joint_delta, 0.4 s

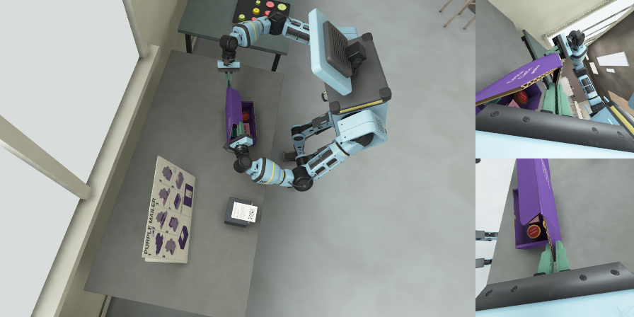R joints 115 37 -83 74 116 -74 -57, 613 -147 182, -1 58 -81, 100 1 -1, 6. L joints 69 24 -23 77 120 -77 -20, 577 104 196, -3 -100 0, -63 2 78, 2. Torso joints 391. Base. Camera 765 807 1464, -12 -38 -92, -99 8 9

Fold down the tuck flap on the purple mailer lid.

R500500500500501499500501 L510466528447465466250498 B500500500
